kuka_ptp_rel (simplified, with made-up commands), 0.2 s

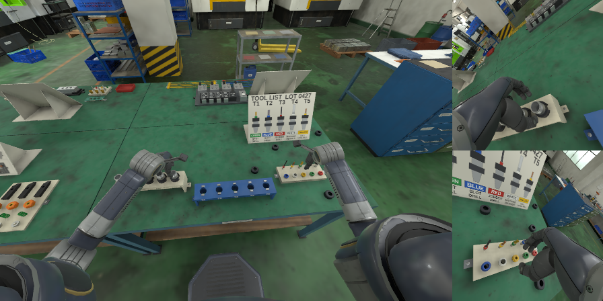R joints 78 40 -75 94 15 -75 44, 488 -434 144, 0 1 -100, 76 -65 -1, 31, tips 15 25 123, 23 69 125, 6 71 125, -10 40 65, -21 39 58. L joints 58 41 -83 105 16 -80 45, 502 208 167, 0 0 -100, -98 -17 0, 45, tips 15 -17 124, 24 -77 126, 6 -77 125, -10 -40 66, -21 -39 60. Torso joints 734. Base. Camera 110 -8 741, 64 -6 -77, -9 -100 0

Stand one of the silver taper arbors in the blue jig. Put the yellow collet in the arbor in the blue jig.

R: PTP_REL {A1 -2.11, A2 -2.03, A3 0.88, A4 -7.04, A5 -4.75, A6 3.58, A7 4.57}
R: GRIP(37.7)
R: SET_thumb({thumb_x 0.0, thumb_y -1.5, thumb_z -0.6})
R: SET_index({index_x -0.2, index_y 0.9, index_z -0.6})
R: SET_middle({middle_x 0.0, middle_y 0.9, middle_z -0.5})
R: SET_ring({ring_x 0.0, ring_y -0.1, ring_z 0.8})
R: SET_little({little_x -1.0, little_y 0.0, little_z 0.7})
L: GRIP(45.6)
